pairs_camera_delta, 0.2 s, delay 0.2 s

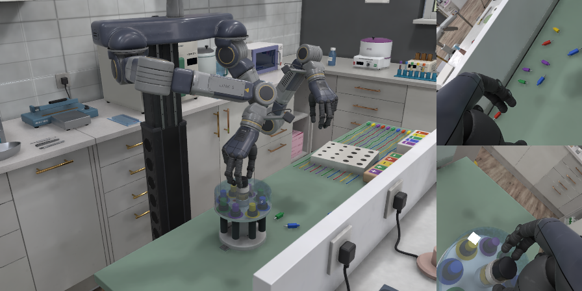R 68 90 1073, 3 93 37, -63 31 -72, 42, tips 15 18 124, 25 76 125, 5 74 125, -10 41 59, -22 41 54. L 338 -80 1323, 3 93 37, -28 -35 89, 46, tips 15 -16 125, 24 -77 126, 6 -77 126, -10 -40 66, -21 -39 60. Base. Camera 677, -2 -93 -38

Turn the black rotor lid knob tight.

R: position x=+0 y=+0 z=+0 rotation rx=+0.1 ry=-0.1 rz=+0.0 grip=-2 thumb thumb_x=+0 thumb_y=+1 thumb_z=+1 index index_x=-1 index_y=-1 index_z=+0 middle middle_x=+2 middle_y=+0 middle_z=+0 ring ring_x=+0 ring_y=-1 ring_z=+6 little little_x=+0 little_y=-1 little_z=+4 | L: position x=+0 y=+0 z=+0 rotation rx=+0.0 ry=+0.0 rz=-0.1 grip=+1 thumb thumb_x=+0 thumb_y=+0 thumb_z=+0 index index_x=+0 index_y=+1 index_z=+0 middle middle_x=+0 middle_y=+0 middle_z=+0 ring ring_x=+0 ring_y=+0 ring_z=-1 little little_x=+0 little_y=+0 little_z=+0 | base forward=+0 left=+0 turn_left=+0.0
